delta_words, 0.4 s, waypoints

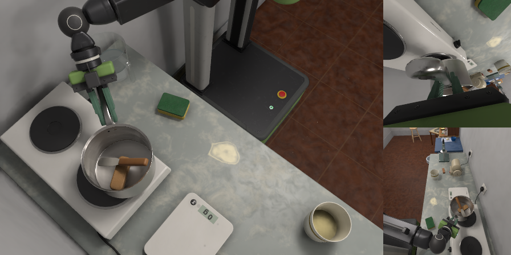R -229 831 380, 23 69 -68, 95 -1 31, 21. Camera 1852, -1 92 39, 100 1 0

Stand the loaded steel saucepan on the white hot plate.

R left 41 up 5 near 10 tipnear 1 cw 7 close 21
